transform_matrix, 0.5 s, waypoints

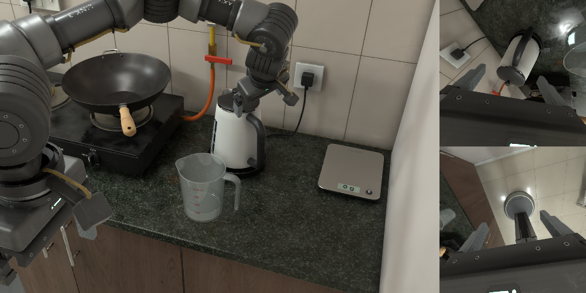R 386 29 471, 0 0 -100, 0 -100 0, 110. L 433 744 283, -18 51 -84, -67 -69 -28, 110. Camera 665 -226 893, -26 75 -60, 94 33 0
right matrix: 1.000 0.000 0.000 0.386 0.000 -1.000 0.000 0.029 0.000 0.000 -1.000 0.471; gripper: 0.110
left matrix: 0.724 -0.667 -0.176 0.433 -0.515 -0.692 0.506 0.744 -0.459 -0.275 -0.845 0.283; gripper: 0.110

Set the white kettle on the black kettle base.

done
